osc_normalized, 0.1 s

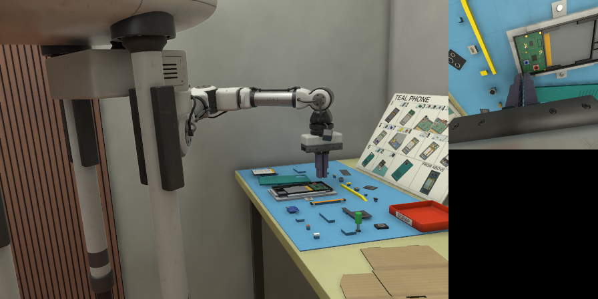R 699 -135 43, 1 0 -100, -80 60 0, 5. Base. Camera -228 -652 346, 69 69 -20, 70 -72 -6

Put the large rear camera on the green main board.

[0.125, -0.039, 0.008, 0.000, 0.000, 0.000, 0.62, 0.000, 0.000, 0.000]
